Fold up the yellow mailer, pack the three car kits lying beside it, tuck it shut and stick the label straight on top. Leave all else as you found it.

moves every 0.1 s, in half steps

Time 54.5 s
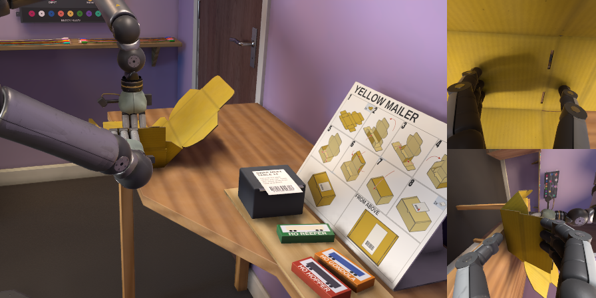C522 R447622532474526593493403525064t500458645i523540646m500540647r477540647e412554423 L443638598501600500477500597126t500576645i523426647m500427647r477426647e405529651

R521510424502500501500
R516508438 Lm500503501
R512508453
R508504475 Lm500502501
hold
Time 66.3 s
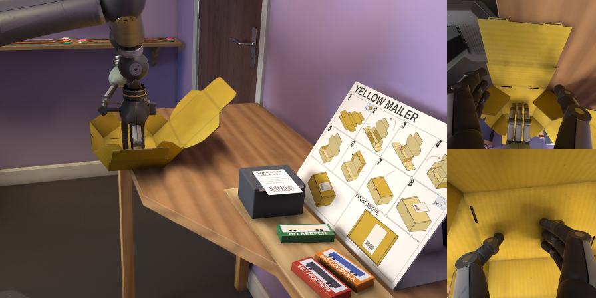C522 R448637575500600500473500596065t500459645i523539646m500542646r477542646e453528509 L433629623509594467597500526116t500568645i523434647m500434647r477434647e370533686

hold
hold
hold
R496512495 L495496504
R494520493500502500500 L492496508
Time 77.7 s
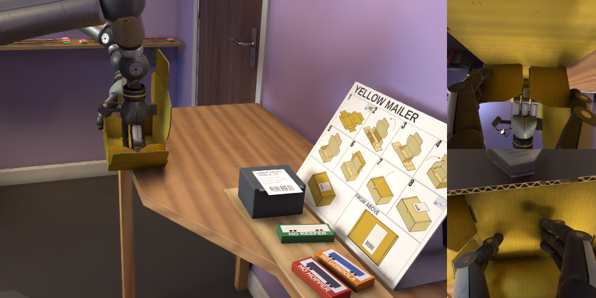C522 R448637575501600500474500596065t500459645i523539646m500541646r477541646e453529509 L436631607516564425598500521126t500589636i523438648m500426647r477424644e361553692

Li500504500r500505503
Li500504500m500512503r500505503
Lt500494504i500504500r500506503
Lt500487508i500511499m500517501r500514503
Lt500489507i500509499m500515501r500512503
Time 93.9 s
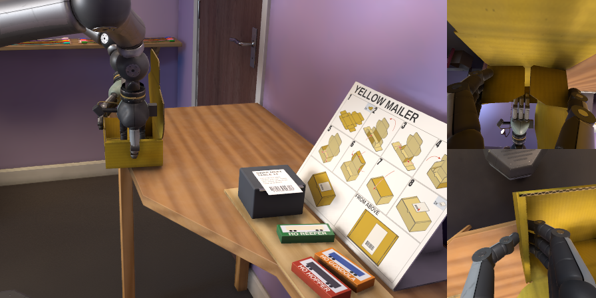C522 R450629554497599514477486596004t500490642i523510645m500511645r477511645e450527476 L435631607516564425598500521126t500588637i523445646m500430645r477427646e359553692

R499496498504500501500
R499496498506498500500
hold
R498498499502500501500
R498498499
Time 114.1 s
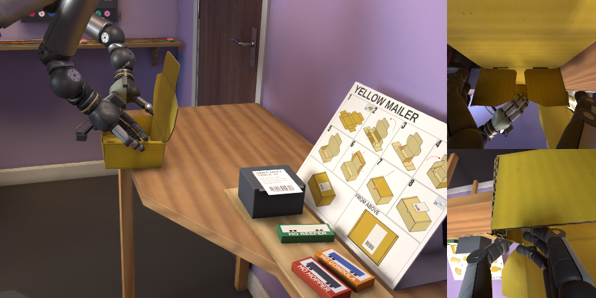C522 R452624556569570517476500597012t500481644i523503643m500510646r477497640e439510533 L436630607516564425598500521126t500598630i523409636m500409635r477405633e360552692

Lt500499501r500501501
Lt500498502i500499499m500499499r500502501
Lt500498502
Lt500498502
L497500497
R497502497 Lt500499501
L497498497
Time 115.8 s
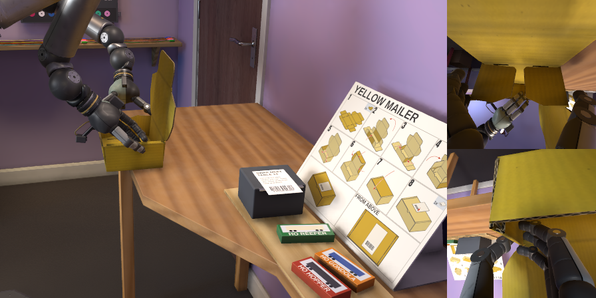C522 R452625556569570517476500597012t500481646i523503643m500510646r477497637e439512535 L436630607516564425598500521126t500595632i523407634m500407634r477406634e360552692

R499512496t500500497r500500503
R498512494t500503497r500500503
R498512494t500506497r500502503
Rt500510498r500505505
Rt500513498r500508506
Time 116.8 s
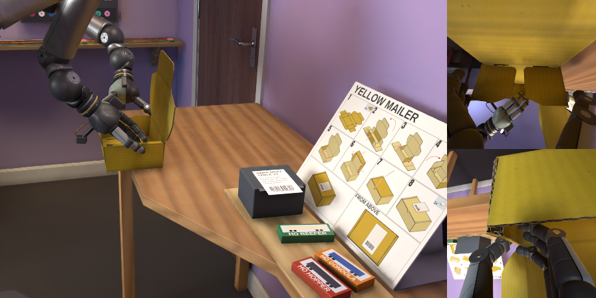C522 R452626556570569517476500597013t500480646i523502642m500510646r477496637e439513536 L436630607516564425598500521126t500595632i523407634m500407634r477406634e360552692

R498518494t500505498r500504504
R498518492t500507497
R498520492t500509496
R498522494t500511496
hold
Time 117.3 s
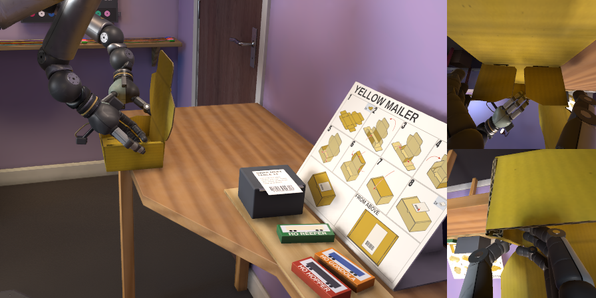C522 R452626556570569517476500597012t500480645i523502642m500510646r477496636e439513536 L436630607516564425598500521126t500595632i523407634m500407634r477406634e360552692

R498522492t500502500r500502503
Rt500503500r500502504
Rt500505500
Rt500508499
R496520493t500512498
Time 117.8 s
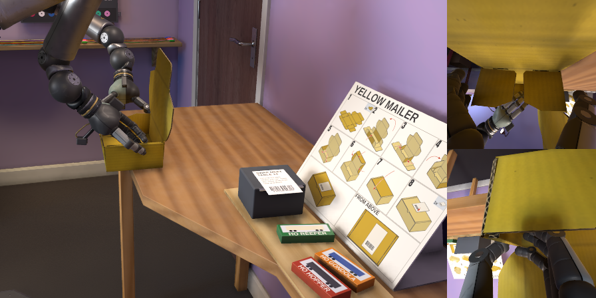C522 R453626556570569517476501597014t500479646i523501641m500510646r477494636e439514536 L436630607516564425598500521126t500595632i523407634m500407634r477406634e360552692

Rt500515495r500505505
R496518495t500517494r500507506
R496514495
R496506495
R496496495
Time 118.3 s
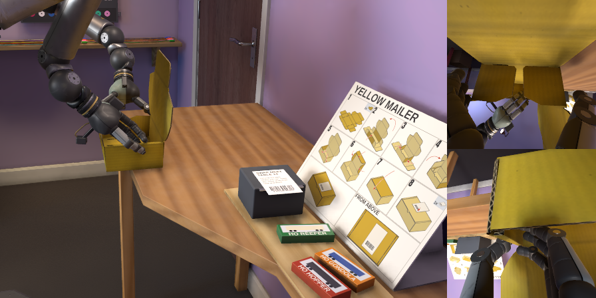C522 R452626556570569517476501597011t500481646i523503642m500510646r477497637e439513536 L436630607516564425598500521126t500595632i523407634m500407634r477406634e360552692

R498490494t500501499r500501503e502482479
R499488496t500500498r500501503e501482481
Rt500500497
R495496497t500502495
Rt500504496
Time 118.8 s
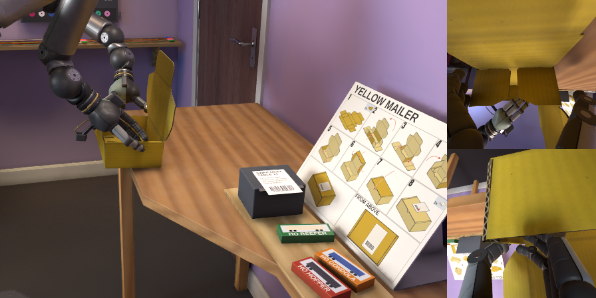C522 R452624556569570517476500597013t500480644i523502642m500510646r477496639e438510533 L436630607516564425598500521126t500595632i523407634m500407634r477406634e360552692

Rt500507497r500504502
Rt500508498i500495497r500504501
R498498499501500502500t500503500i500498499r500502501 L497496505
R497498497499500502500t500499500i500499500r500499500 L496490516
R498496494499500504500t500498500i500500499m500501500r500499500 L495482528500498500500
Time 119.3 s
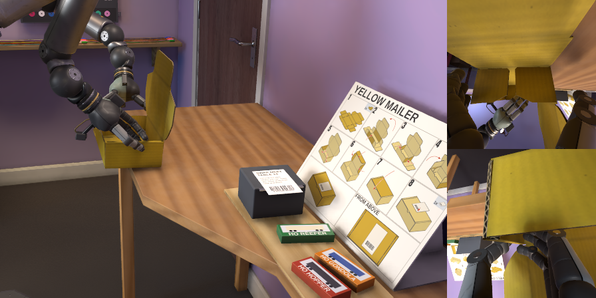C522 R452624555568571517476500597013t500480644i523503643m500510646r477497639e439509532 L436629610517564425598500522126t500595632i523407634m500407634r477407634e359551693

R498496494499500504500t500498500i500500499r500501500 L492476538500496500500
R500496492498500509500t500498500i500501500m500502500 L484472542502492506500
R498498492497500513500i500501500m500502500r500502500 L480472539504486515500
R498504494496500522500e531504402 L474476532507478527500
R499512496492500531500e544532372 L465480524508472535500
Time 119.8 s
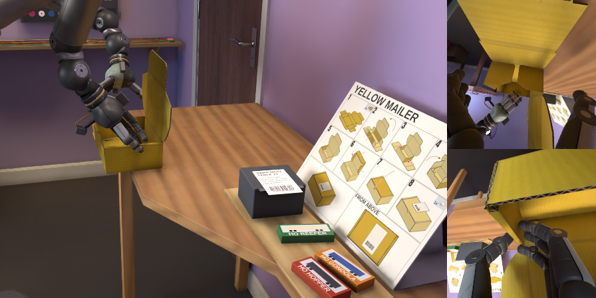C522 R452624555557581514477500597017t500477644i523504642m500512646r477498639e443507517 L430622621517569430593513535126t500595632i523407634m500407634r477407634e349547695

R498516494490500538500i500505502m500503500r500507503e542548366 L462480519509468541500
R496518493491500542500t500501500i500509502m500505500r500513506 L462480519510466545500
R494526493491500544500i500508502r500517508 L460480521511466547500
R492534492489500544500 L460482521511466547500
R489542491490500546500t500498501i500508502m500503500r500527514 L464482518510466545500
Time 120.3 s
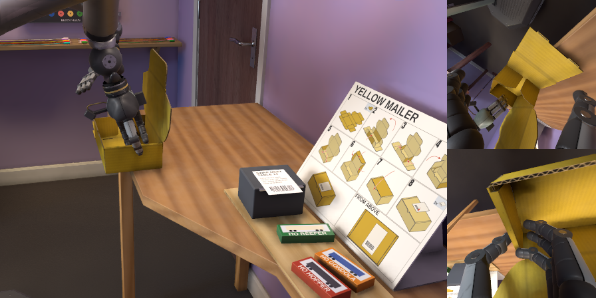C522 R452625556526596506476500597024t500476644i523512644m500517646r477495630e448514492 L419617627507580441564542565126t500595632i523407634m500407634r477407634e345543696

R489546489490500546500t500502500i500503502m500498500r500522516 L464482518510466545500e504478499
R488550485491500542500t500507498i500499501m500496499r500520517 L464482518509466547500
R487552483491500534500t500514496i500494499m500493498r500518519 L464480518509466547500
R485552483494502524500t500518494i500492498m500492498r500518520 L469484515509470539500
L480488510507480527500
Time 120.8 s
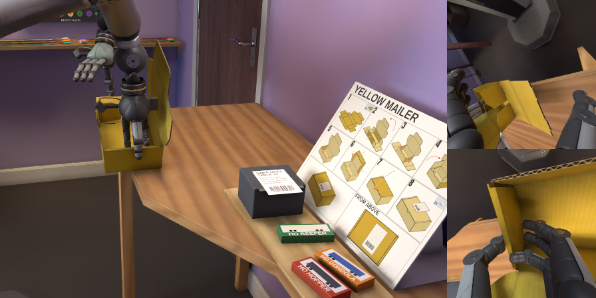C522 R452628554504600499476501597020t500473645i523510645m500510645r477485620e449517490 L409613632492585448522553582126t500595632i523407634m500407634r477407634e346539695

Rt500519494i500497499m500497499r500525525 L489492505504488515500
Rt500515496i500496499r500525523
Rt500514496i500496499m500501500r500526523 L498498501
Rt500513496i500496499m500499500r500523518
Rt500509497
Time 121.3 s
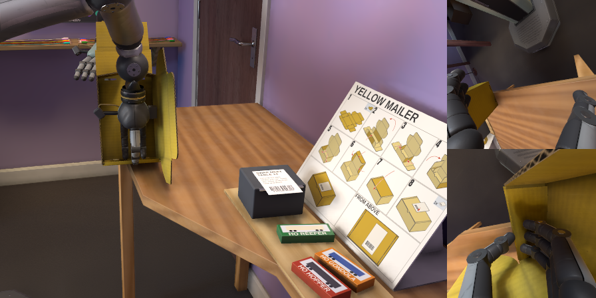C522 R450632554500600501477499597014t500480644i523512645m500512645r477504642e450520490 L409613633490585448517553583126t500595632i523407634m500407634r477407634e346538695

Rt500503500m500500501r500508505
R499498498500500500500t500502500i500500501
hold
R498502499t500503499i500499500m500499500
Ri500498500r500501501
R499498498500500500500
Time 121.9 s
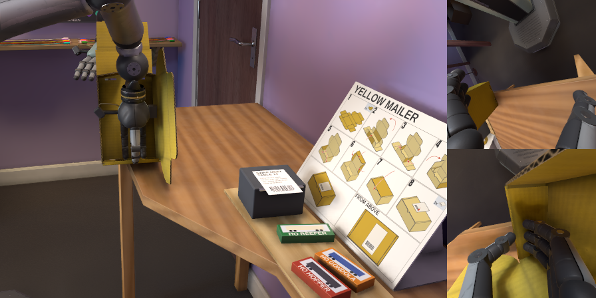C522 R450631554500600501477499597013t500481644i523511646m500512646r477509645e450520489 L409613633490585448517553583126t500595632i523407634m500407634r477407634e346538695

Rm500499500
hold
Rm500499500
hold
R497504497i500501500m500501500r500502500
R495508495498500501500t500498501i500506501m500506501r500507501
R495508495t500496501i500510501m500510501r500511501
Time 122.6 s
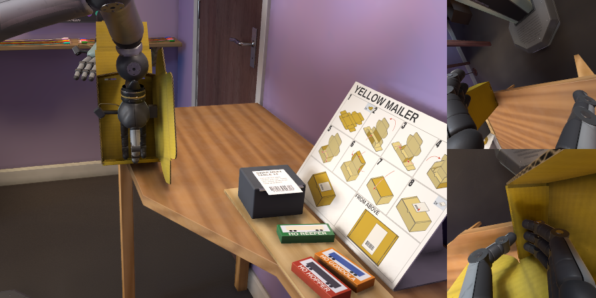C522 R450631554501600501477499597013t500482643i523511646m500512646r477510645e450520490 L409613633490585448517553583126t500595632i523407634m500407634r477407634e346538695

R496506495t500495502i500510501r500511502
R496504495t500495501i500509500m500506500r500511501
R498500494501500502500t500498500i500507500r500508501
Rt500499500i500502500r500506501
R499496496502500499500i500499500r500501500
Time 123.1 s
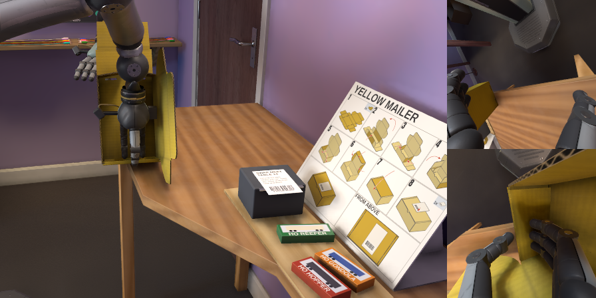C522 R450632553500600501477499597026t500477645i523523646m500521646r477523647e450521489 L409613633490585448517553583126t500595632i523407634m500407634r477407634e346538695

R497496497r500498500
R497496497502500499500
R494496493509500502500r500498500
R491498488518500505500
R489500484526500505500
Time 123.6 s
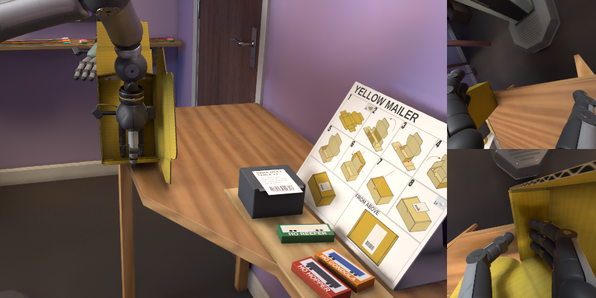C522 R449631553498600508477492597026t500477645i523521646m500521646r477522647e450522481 L409613634490585448517553583126t500595632i523407634m500407634r477407634e346538695

R487500483529498507500
R488500485529498507500
R488502487531500506500
R489504491533500508500
R492506492534500509500
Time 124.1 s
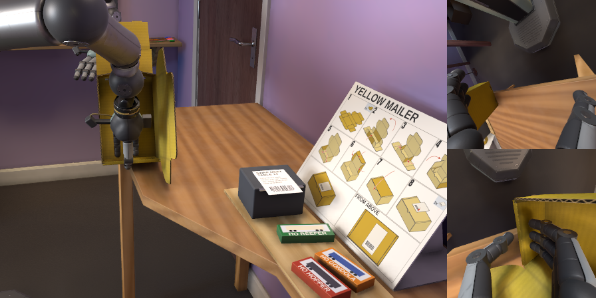C522 R446631550492593536478463590026t500477645i523521646m500521646r477521647e443532456 L409613633490585448517553583126t500595632i523407634m500407634r477407634e346538695

R494508491534500509500e461560426
R494508493536500509500
R496508495535500507500
R495506497533500508500 L498498499
R496506499531500508500
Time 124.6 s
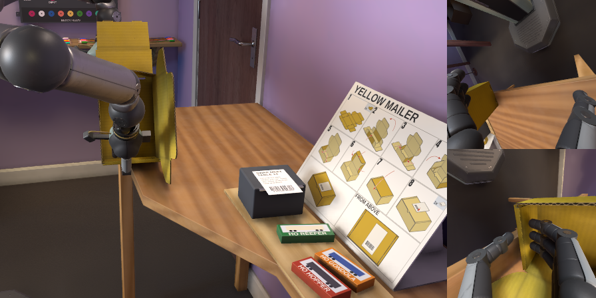C522 R444633550484576563482435574026t500477645i523521646m500521646r477521647e432545439 L409613633490585448517553583126t500595632i523407634m500407634r477407634e346539695

R498506501533500508500
R499506502533500508500
R497508503531500508500
R497506503526500505500
R498504501519500503500
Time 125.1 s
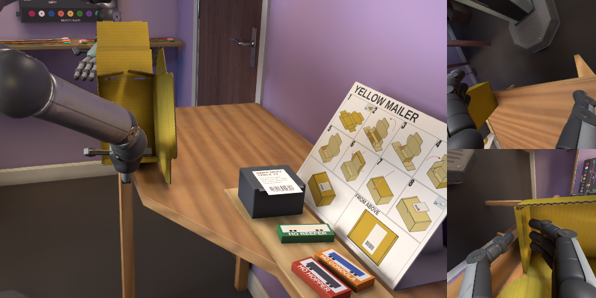C522 R444635551480554582487416553026t500477645i523521646m500521646r477521647e427553434 L409613633490585448517553583126t500595632i523407634m500407634r477407634e346539695

R498500501511500501500
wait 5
R498498501
hold
hold
Rt500501500r500499500 Lt500498501i500501501m500501501r500502501
Rt500504500i500496500m500496500r500496500 Lt500495504i500505504m500505504r500505504
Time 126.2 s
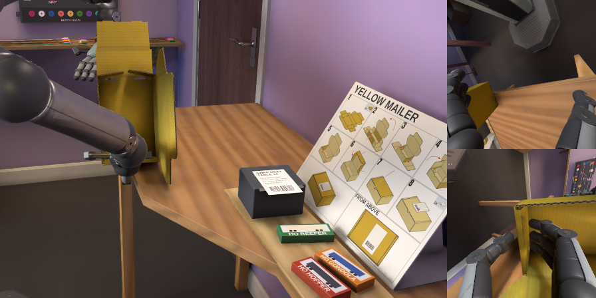C522 R444635551479550584488413549026t500478645i523521646m500521646r477521646e427554434 L409613633490585448517553583126t500594632i523407634m500407634r477407634e346539695

R498498501t500505500r500495500 Lt500492506i500508506m500508506r500508506
Ri500495500m500496500r500495500 Lt500489508i500511507m500511507r500510507
Rt500505500i500495500m500496500r500495500 Lt500488508i500512507m500512507r500512507
Rt500505500i500495500m500496500r500495500 Lt500488507i500512507m500512507r500512507
Ri500495500m500496500r500495500 Lt500488505i500511505m500511505r500511505
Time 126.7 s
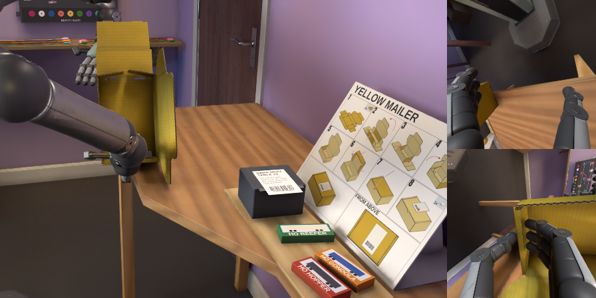C522 R444634551479550584488413549013t500484645i523514646m500515646r477514647e427554434 L409613633490585448517553583126t500580642i523423644m500423644r477422644e346539695

Rt500505500i500495500m500496500r500495500 Lt500490503i500510503m500510503r500510503
Rt500505500i500495500m500496500r500499500 Lt500493502i500509501m500509501r500509501
Rt500499500i500498500m500496500 Lt500497501i500510501m500510501r500510501
Rt500499500i500500499m500495500 Lt500498500i500510500m500510500r500510500
Rt500509496i500495498m500497498r500494498 Lt500496500i500511500m500510500r500510500
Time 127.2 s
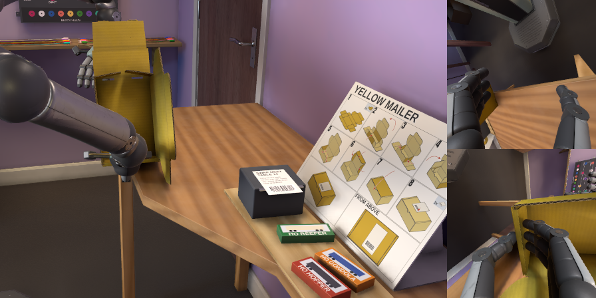C522 R444634551479550584488413549009t500485645i523511647m500511647r477513647e427554434 L409613633490585448517553583117t500572645i523437647m500437647r477437647e346539695

Rt500519491i500490496m500493497r500490496 Lt500492500i500511500m500511500r500511500
Rt500527485i500486494m500489494r500485494 Lt500490500i500511500m500511500r500511500
Rt500525486 Lt500489500i500511500m500511500r500511500
Rt500524487m500488495 Lt500489500i500511500m500511500r500511500
Ri500486494 Lt500490500i500505500m500505500r500505500
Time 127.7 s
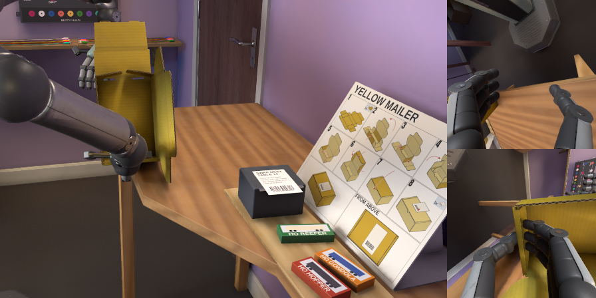C522 R444634551479550584488413548005t500488644i523510646m500511646r477511646e427554434 L409613633490585448517553583085t500558645i523455647m500455647r477454646e346539695

Lt500490500i500505500m500505500r500505500
Lt500489500i500504500m500504500r500504500
Lt500489500r500504500
Lt500496500i500503500m500503500r500503500
Lt500501500i500501500m500501500r500501500
Lt500499500
Lt500496500
hold
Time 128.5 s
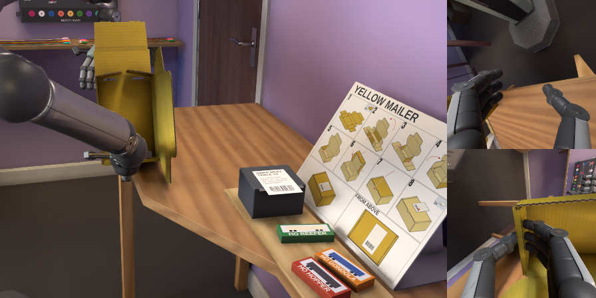C522 R444634551479550584488413548005t500488644i523510646m500511646r477511646e427554434 L409613633490585448517553583068t500545645i523460647m500459647r477459646e346539695

Lt500498500i500501500m500502500r500502500
Lt500489499i500506500m500506500r500507500
R498500501 Lt500498500i500499500m500499500r500500501
R499498502 Li500498500m500498500r500498500
R497498505 Li500497500r500497500
R498498507 Lt500502500m500499500
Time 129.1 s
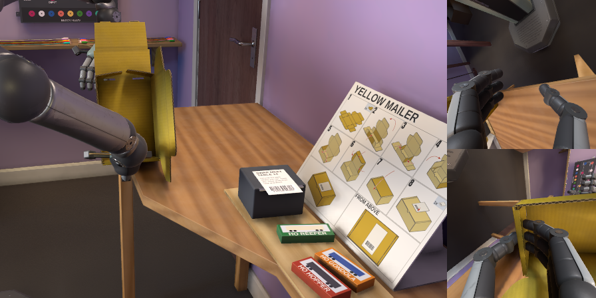C522 R444634552479550584488413548005t500488644i523510646m500511646r477511646e427554434 L409613633490585448517553583063t500541645i523460647m500460647r477460647e346539695

hold
hold
hold
hold
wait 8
L497498503
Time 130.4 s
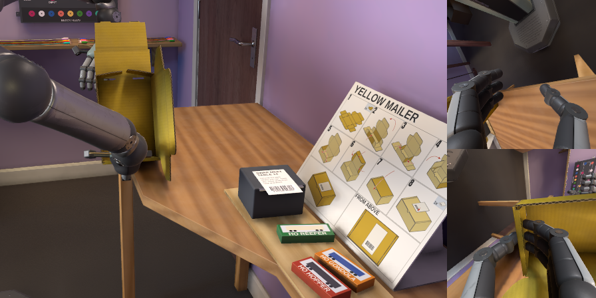C522 R444634552479550584488413548005t500488644i523510646m500511646r477511646e427554434 L409613633490585448517553583064t500542645i523460647m500460647r477460647e346539695

hold
hold
hold
R498496501494500500500 L493506506496494499500
R500494500487500497500 L487512514489486499500
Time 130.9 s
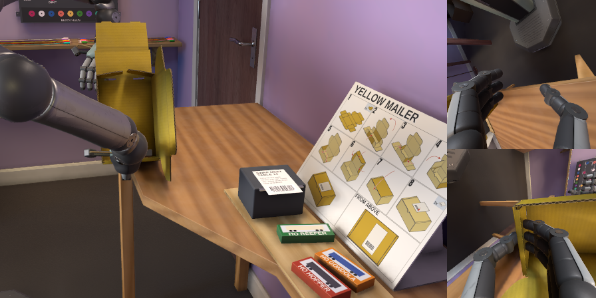C522 R444634552479551583488414550005t500488644i523510646m500511646r477511646e427554434 L408613634491584447516554583064t500542645i523460647m500460647r477460647e344539696

R500488500480500495500t500523488i500485493 L480520524483474498500
R499484498476500494500 L474526532479466498500
R501484496473500493500 L469530538476462496500
R501486496471500493500 L471530537476460494500
R501486498471500493500 L472530535476462494500
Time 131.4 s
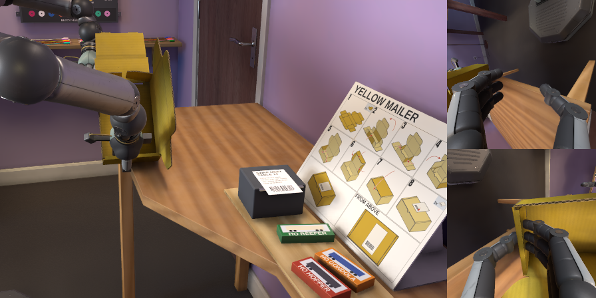C522 R444631551483569570484428567005t500488644i523510646m500511646r477511646e430548436 L402620642512572432493569572064t500542645i523460647m500460647r477460647e319549696

R503488497471500493500 L470530533474462495500
R503490497471500493500 L472530533476462496500
R501490498471500493500 L472528533476464496500
R502490499471500493500 L478522525482472497500
R502492499471502493500 L485514514489480497500
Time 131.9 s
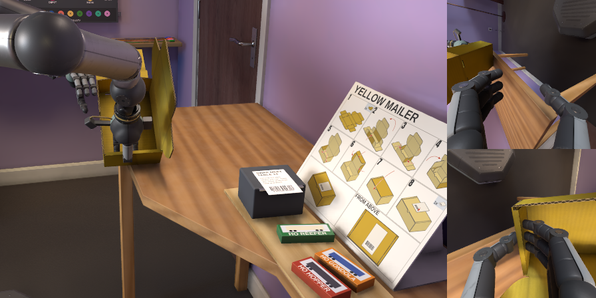C522 R446628551488587547479451585005t500488644i523509646m500511646r477511647e437540446 L395628651539555426475584548064t500542645i523460647m500460647r477460647e298552691

R502492499471500493500 L493508506494488500500
R500494500471500493500
R501494502471500493500 L499498498500500500500
R499496504471500493500
R497498505471500493500
